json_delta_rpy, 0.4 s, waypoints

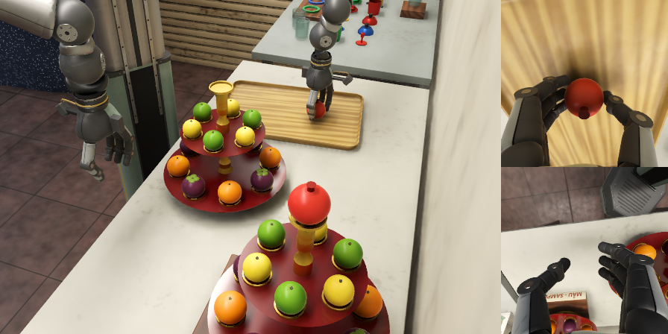R 419 -284 985, -1 0 -100, -54 84 0, 44, tips 0 -31 145, 23 29 146, 0 30 146, -23 29 146. L 330 389 832, 1 -1 -100, 47 -88 1, 51, tips 0 35 145, 23 -31 147, 0 -34 147, -23 -31 147. Base. Camera 1198 -473 1585, -63 45 -63, 58 82 0

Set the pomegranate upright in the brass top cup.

{"right": {"position": {"x": 0.1, "y": -0.4, "z": -0.2}, "rotation": {"roll": -0.2, "pitch": -0.1, "yaw": 0.0}, "thumb": {"thumb_x": 0.0, "thumb_y": 0.0, "thumb_z": 0.1}, "index": {"index_x": 0.0, "index_y": -0.1, "index_z": -0.1}, "middle": {"middle_x": 0.0, "middle_y": 0.5, "middle_z": -0.1}, "ring": {"ring_x": 0.0, "ring_y": 0.0, "ring_z": -0.1}}, "left": {"position": {"x": 0.5, "y": -4.2, "z": 24.8}, "grip": 0.29, "thumb": {"thumb_x": 0.0, "thumb_y": -6.9, "thumb_z": -1.7}, "index": {"index_x": 0.0, "index_y": 1.4, "index_z": -1.0}, "middle": {"middle_x": 0.0, "middle_y": 5.5, "middle_z": -1.6}, "ring": {"ring_x": 0.0, "ring_y": 1.5, "ring_z": -1.0}}, "base": {"forward": -0.1, "left": -0.9, "turn_left": 0.0}}
